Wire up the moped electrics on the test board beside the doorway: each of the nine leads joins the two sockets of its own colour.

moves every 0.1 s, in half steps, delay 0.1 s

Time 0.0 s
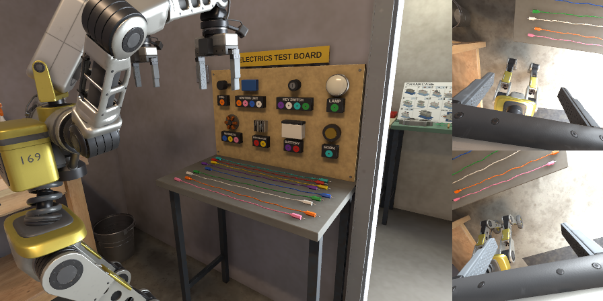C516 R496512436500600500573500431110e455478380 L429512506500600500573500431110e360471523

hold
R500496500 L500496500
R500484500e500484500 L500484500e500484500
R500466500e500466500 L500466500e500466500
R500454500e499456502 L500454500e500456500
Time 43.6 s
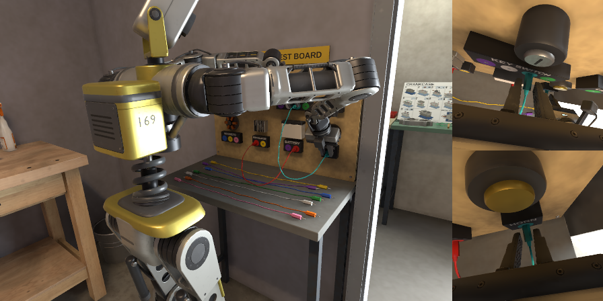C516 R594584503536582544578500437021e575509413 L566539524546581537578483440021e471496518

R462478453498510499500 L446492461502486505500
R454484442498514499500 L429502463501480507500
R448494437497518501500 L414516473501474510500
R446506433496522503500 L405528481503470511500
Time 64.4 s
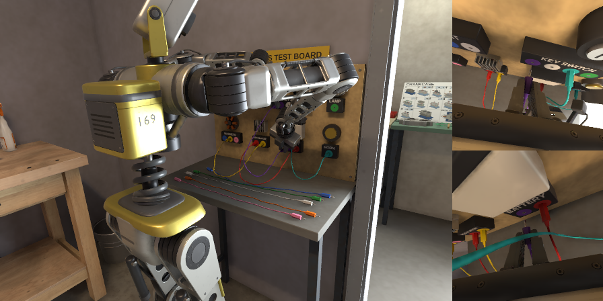C516 R556585526509574567571542444013e570506430 L550540531535582546579501439013e461495527

R515500515e496500507 L515498515
R512498516e497504505 L511500513
R512498516e496506511 L512498516501500498500
R514500519 L515498518
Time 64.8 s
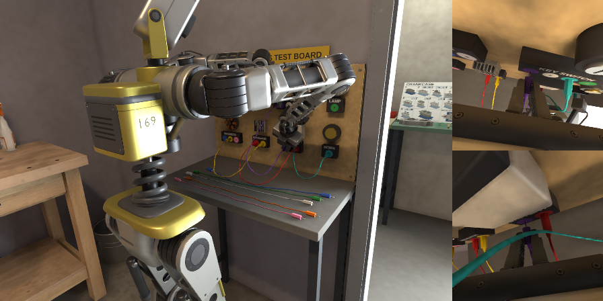C516 R559585529507575566571543444013e569507432 L552540534535582545579500439013e462496526

R520500525e492506518 L522498526
R523500529e494512510 L525498530
R521500528e496512507 L523500529
R518498521504502497500
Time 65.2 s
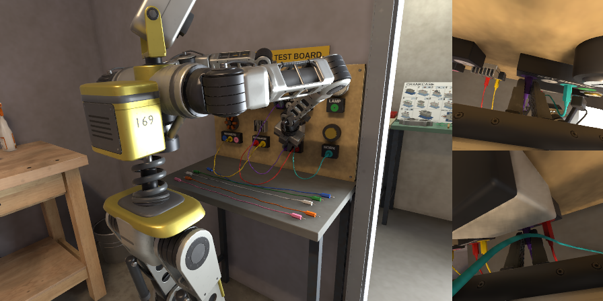C516 R561585531506576565571542444013e568507434 L554540536534583544579500439013e465497524

R509498509 L508500511
R501498498 L500500500
R499498497 L498500499
R499498497 L498498499
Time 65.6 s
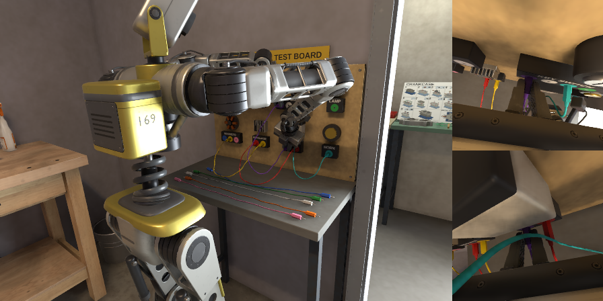C516 R561585531507575566571542444013e569508433 L554540536535582545579500438013e464496525

hold
hold
hold
R499498497500500500510 L498498499500498500510
R499498497500500500508 L498498499500498500508
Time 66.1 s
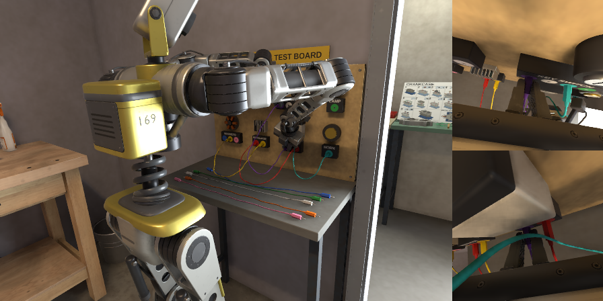C516 R561585531508574566571542444013e569509432 L554540536536582545579499438013e463496526

hold
hold
R499500497 L499500497
R491494483500504500500 L487496486500498500500
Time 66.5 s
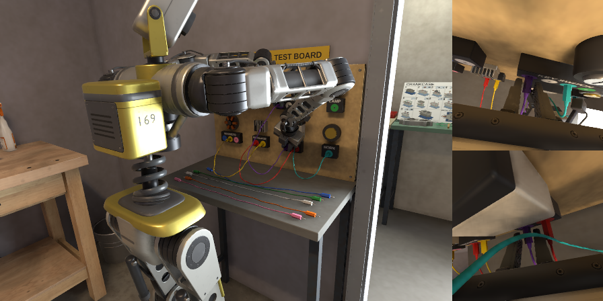C516 R561585530508574566571542444021e569509432 L554540536535582545579499439021e463496525

R482486467500508500500 L472490473497494501500
R474482449497512501500 L453492465496490500500
R466482438497516501500 L437500460496484500500
R461488423496522500500 L420516467495480502500
